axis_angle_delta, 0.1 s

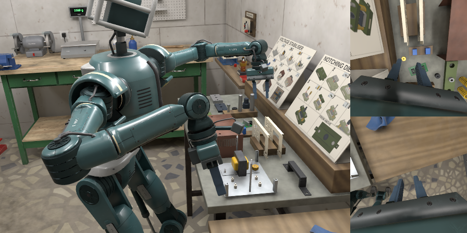R 444 -354 1052, 33 -11 -94, 31 -93 21, 27. L 475 394 1033, 12 -10 -99, -99 -9 -11, 38. Base. Camera 576 -1027 1524, -31 87 -38, 95 32 -4

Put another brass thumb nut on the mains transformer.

right position: 0.0 0.0 0.0
left position: 1.1 1.7 -0.8; rotation: 0.14 0.07 -0.99 23.4
base: 0.0 0.0 0.0
